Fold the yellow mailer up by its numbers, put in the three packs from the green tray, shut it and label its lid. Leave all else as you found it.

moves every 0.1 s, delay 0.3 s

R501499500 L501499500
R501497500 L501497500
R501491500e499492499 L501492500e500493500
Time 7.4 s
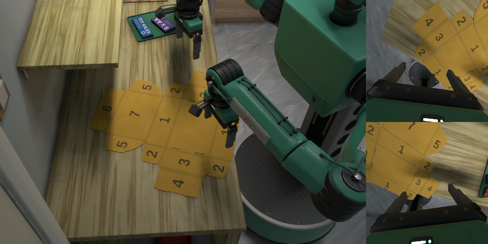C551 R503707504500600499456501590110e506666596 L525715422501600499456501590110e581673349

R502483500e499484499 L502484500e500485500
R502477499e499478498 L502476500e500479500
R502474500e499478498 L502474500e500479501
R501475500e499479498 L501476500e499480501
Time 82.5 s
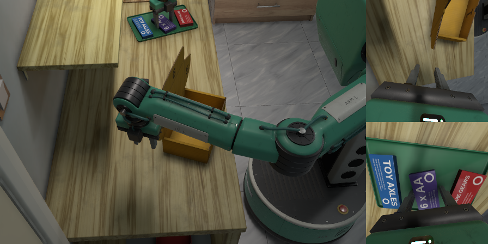C551 R479754600499600499580501559066e564670629 L473710408506599512594498467040e557660368

hold
R501499499500500500497
hold
hold
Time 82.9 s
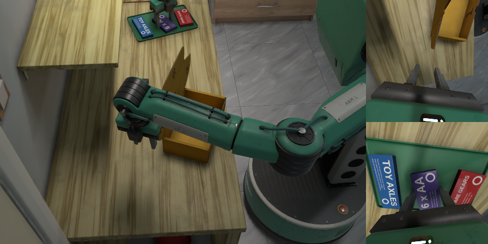C551 R480754600499600499581501559061e564670629 L473710408506599512594498467040e557660368

R501499500500500500496
R501499500500500500509
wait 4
R502480496500501500500
R505461490500503500500
R510449480500506500500e503480504
R517451470500508500500e502481503 L502499499500500500500
R522461460500511500500e500485500 Le497502504
R525473453500513500500e497490497
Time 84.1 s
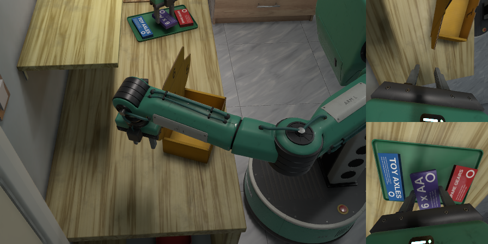C551 R481742596499600499583501556061e566665631 L473710409506599512594498467040e557660368

R528484445500515500500
R531490440500517500500
R533493437499518500500
R534495438499518499500
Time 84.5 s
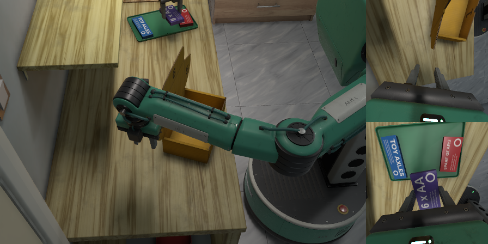C551 R491730577499600500592501540061e567660632 L473710408506599512594498467040e557661369

R534496438499518499500e478496480
R534496438500518500500e474494474
R534495437500518500500
R533495438499517500500
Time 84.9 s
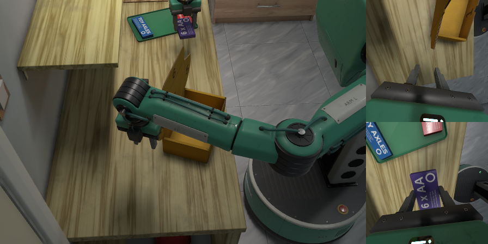C551 R505728552499600499599501514061e560659626 L473710408506599512594498467040e557661369

R532494438499517500500
R532496439499518500500
R528496438499517500500e470498452
R520497438499514500500e471497446 Le497499503
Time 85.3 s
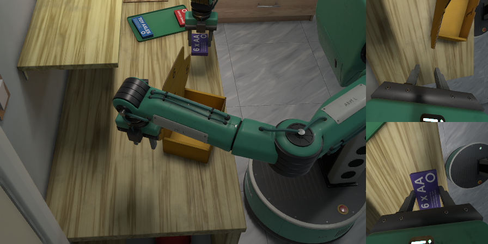C551 R518726525499600500599501489061e548658612 L473710408506599512594498467040e557661369

R507498437500510500500
R495499437500506500500
R485500437
R479500436499501500500
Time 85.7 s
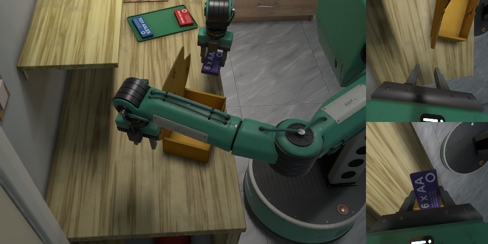C551 R526726499499600500595501469061e536657590 L473710408506599512594498467040e557660369

R476502437
R476506439
R478513447
R483518459
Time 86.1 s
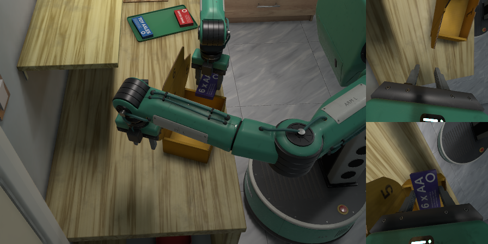C551 R518726472500600500594500466061e529660563 L473710408506599512594498467040e557660368

R490514479
R496504495
hold
hold
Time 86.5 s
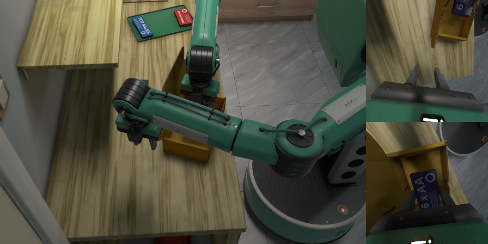C551 R511733453500600500594500467061e529665544 L473710408506599512594498467040e557660368

hold
R500499501
R500499502
R500500502
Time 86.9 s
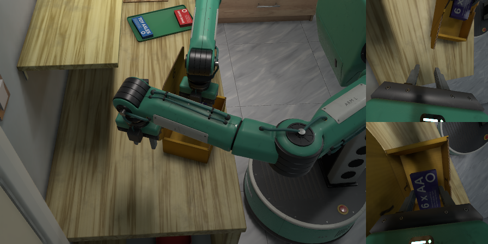C551 R510733454500600499594500467061e529665545 L473710408506599512594498467040e557660368

R500499502
hold
hold
R502518501
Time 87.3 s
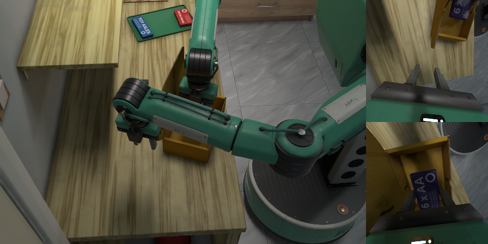C551 R510733454500600499594500467061e529665545 L473710408506599512594498467040e557660368

R504538501500499500500
R505549502
R504544501500498500500
R503530501
R502514501500500500514
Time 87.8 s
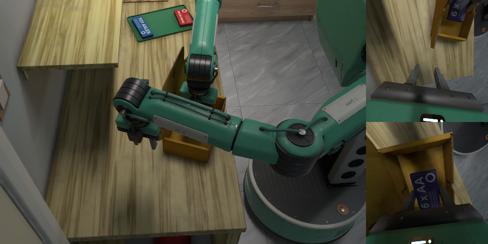C551 R510744454500600500594500467061e529672544 L473710408506599512594498467040e557660368

hold
hold
hold
R500499501
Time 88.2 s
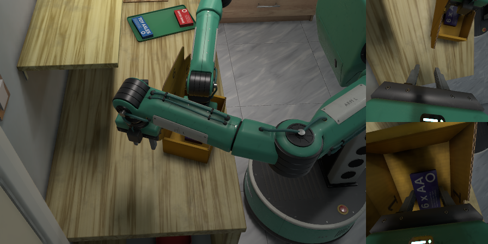C551 R511755454500600500595500468074e530677543 L473710408506599512594498467040e557660368

hold
hold
hold
hold
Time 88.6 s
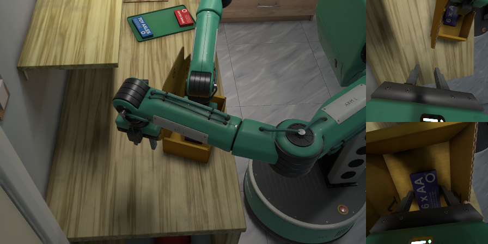C551 R511755454500600500595500468075e530677543 L473710408506599512594498467040e557660368

hold
R502498501
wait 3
R501483501e498488499
R501467501e497479501
R500458501e498478505
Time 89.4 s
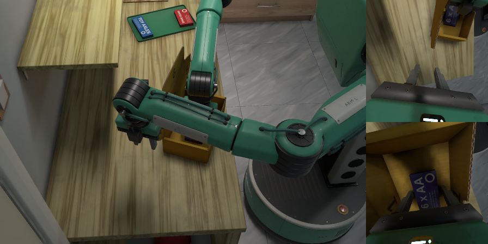C551 R511755454500600500595500468075e530677543 L473710408506599512594498467040e557660368

R501459503
R505459513
R510462526
R515470541
